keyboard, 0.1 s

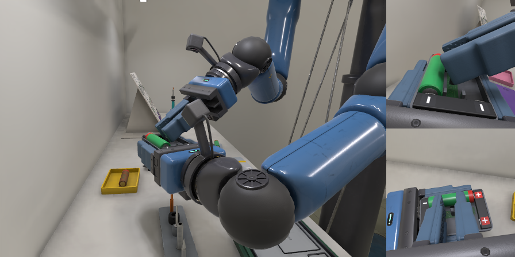R -40 97 382, -69 58 -43, -54 -1 84, 17. L -52 134 399, -53 0 85, 85 0 53, 63. Base. Camera 277, 1 24 97, 100 -3 0

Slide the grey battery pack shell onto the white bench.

L> x11
